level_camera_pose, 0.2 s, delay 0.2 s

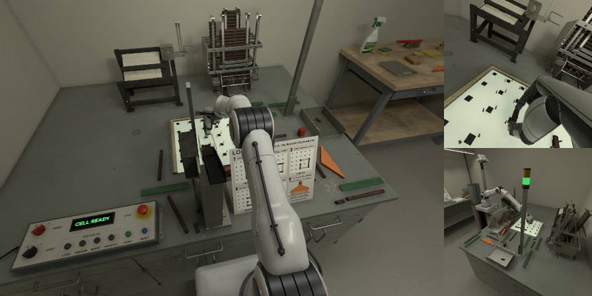R -88 791 867, -20 98 -5, -21 0 98, 18, tips 21 39 176, 21 93 178, 9 64 89, -14 60 79, -31 59 72. Base. Head -12 47. Camera 1642, 0 73 68, 100 0 0
R478698467480598495479500598018t500500500i500500500m500500500r500500500l500500500 B500500500 E500500

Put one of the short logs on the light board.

R478703467479598495479500598003t500513497i502489497r499501500l501500500 E501500
